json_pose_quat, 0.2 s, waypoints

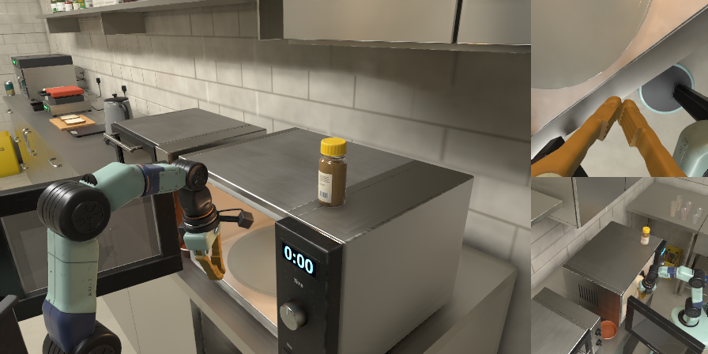R 294 -147 998, 12 -11 -99, -98 11 -14, 0. Camera -350 -340 1468, 92 12 -37, 12 -99 -3
{"arm": {"position": [0.294, -0.147, 0.998], "rotation": [0.009, -0.660, 0.746, -0.085], "gripper": 0.000}}

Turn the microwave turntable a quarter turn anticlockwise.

{"arm": {"position": [0.310, -0.146, 0.994], "rotation": [0.005, -0.712, 0.693, -0.114]}}
